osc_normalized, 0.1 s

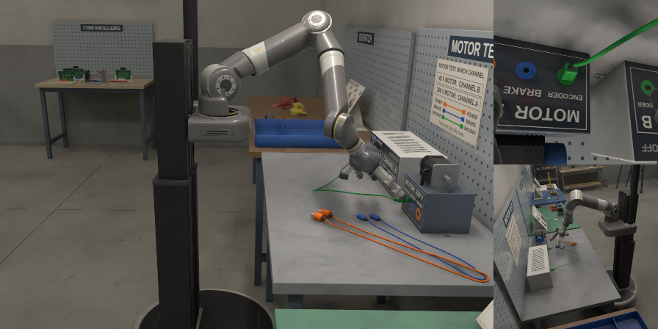R 623 -108 107, 64 19 -74, -28 96 1, 152, tips 0 -88 178, 30 124 157, 0 88 179, -30 124 157. Base. Camera 207 -1587 625, -3 95 -30, 100 4 1

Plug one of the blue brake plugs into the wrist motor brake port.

[0.000, 0.000, 0.000, 0.000, 0.000, 0.000, -1.00, 0.000, 0.000, 0.000, 0.000, 0.000, 0.000, 0.000, 0.000, 0.000, 0.000, 0.000, 0.000, 0.000, 0.000, 0.000]
